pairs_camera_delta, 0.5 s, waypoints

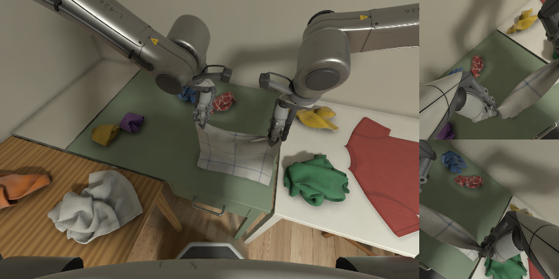R 181 -11 506, -11 85 52, 26 -48 84, 0, tips 17 39 136, 26 53 135, 7 55 137, -11 51 132. L -20 -60 543, -13 84 53, -31 47 -83, 0, tips 17 -41 136, 26 -53 135, 8 -52 136, -12 -52 132. Base. Head 0 53. Camera 1394, 0 -59 -80

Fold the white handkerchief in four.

R: position x=+15 y=-17 z=+73 rotation rx=+5.1 ry=+1.1 rz=-1.0 thumb thumb_x=+6 thumb_y=+45 thumb_z=-22 index index_x=-7 index_y=-22 index_z=-11 middle middle_x=-2 middle_y=-16 middle_z=-8 | L: position x=+15 y=-16 z=+73 rotation rx=+4.8 ry=+1.6 rz=-1.1 thumb thumb_x=+6 thumb_y=-45 thumb_z=-23 index index_x=-7 index_y=+23 index_z=-11 middle middle_x=-4 middle_y=+12 middle_z=-7 ring ring_x=+0 ring_y=+0 ring_z=+0 | base forward=+0 left=+0 turn_left=+0.0 | head pan=+0.1 tilt=+0.0
